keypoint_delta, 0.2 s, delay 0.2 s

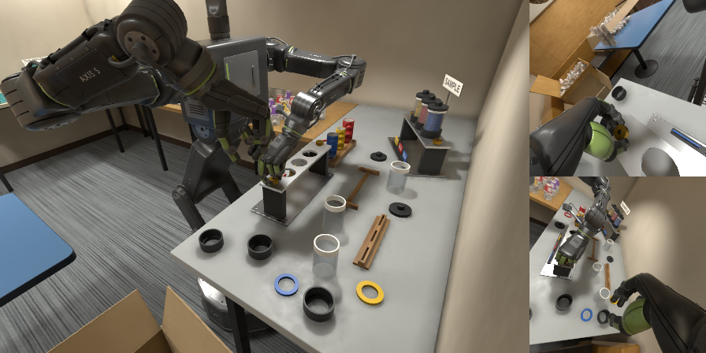R -46 210 419, -1 100 0, 89 0 46, 18, tips 15 30 124, 24 63 125, 6 63 125, -10 40 66, -21 39 60. L 2 426 675, 1 100 0, 86 -1 51, 21, tips 16 -28 124, 24 -64 125, 6 -64 125, -10 -42 56, -22 -42 51. Base. Camera 573, -3 53 85, 100 6 0

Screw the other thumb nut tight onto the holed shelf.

R500500500505500501497500497t500500500i500500500m500500500r500500500l500500500 L500499500488501470508500528t499482495i499508498m500508497r500498499l500499499 B500500500
